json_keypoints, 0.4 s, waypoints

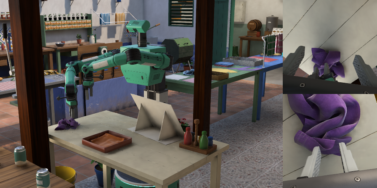R 645 -199 83, -1 0 -100, -37 -93 0, 34. L 575 -74 238, -1 0 -100, 85 53 0, 91. Base. Camera 2298 1907 887, -74 -63 -24, -65 76 -1
{"right": {"points": [645.8, -199.8, 203.1, 655.1, -174.2, 83.1, 635.2, -224.7, 83.1]}, "left": {"points": [576.0, -74.3, 358.1, 622.1, -44.5, 238.0, 528.5, -103.4, 238.3]}, "base": [0.0, 0.0, 0.000]}

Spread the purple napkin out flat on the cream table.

{"right": {"points": [646.7, -199.9, 185.4, 656.2, -174.4, 65.4, 636.2, -224.9, 65.3]}, "left": {"points": [576.0, -73.9, 358.1, 622.2, -44.2, 237.9, 528.5, -103.1, 238.3]}}
